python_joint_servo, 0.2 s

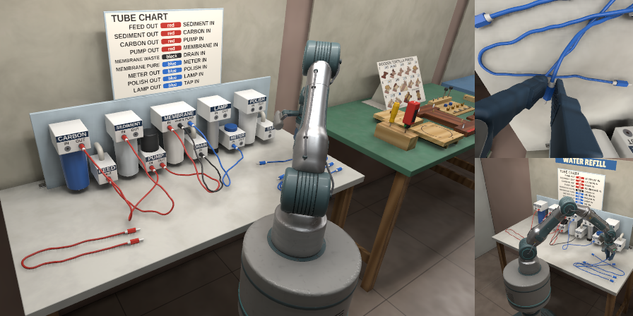R joints 32 38 94 7 41 -25, 561 -312 66, 14 1 -99, 21 98 4, 12. Torso joints 96. Base. Camera -648 506 796, 80 -35 -49, -37 -93 6
arm.servo_j([0.564, 0.665, 1.644, 0.121, 0.722, -0.436])
arm.gripper.move(0.012)
torso.move(0.096)
base.move(0.000, 0.000, 0.000)

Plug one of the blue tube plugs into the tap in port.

arm.servo_j([0.506, 0.649, 1.672, -0.033, 0.654, -0.437])
arm.gripper.move(0.008)
